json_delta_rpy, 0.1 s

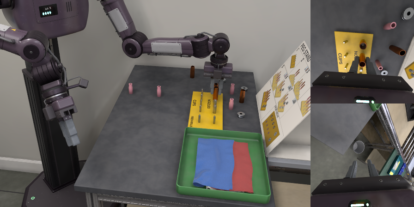R 574 -193 1003, 53 0 -85, 85 0 53, 31. L 486 489 892, 0 -1 -100, 75 66 0, 21. Base. Camera 1357 -510 1604, -68 53 -51, 62 79 -1

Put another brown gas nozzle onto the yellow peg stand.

{"left": {"position": {"x": 0.0, "y": 0.1, "z": -3.2}, "grip": 0.15}}
